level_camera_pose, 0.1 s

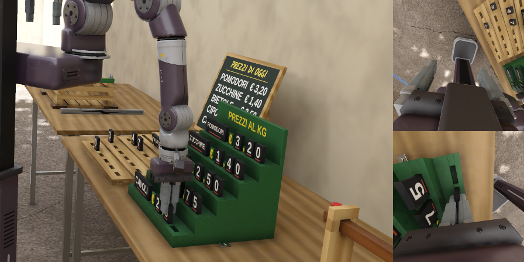R -23 482 1257, 0 100 0, -92 0 -39, 9. L -498 91 1835, 0 100 0, 93 0 -37, 94. Base. Camera 545, 2 22 98, 100 -9 0
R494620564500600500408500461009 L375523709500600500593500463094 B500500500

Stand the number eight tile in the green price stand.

R494621564500600500408500461000
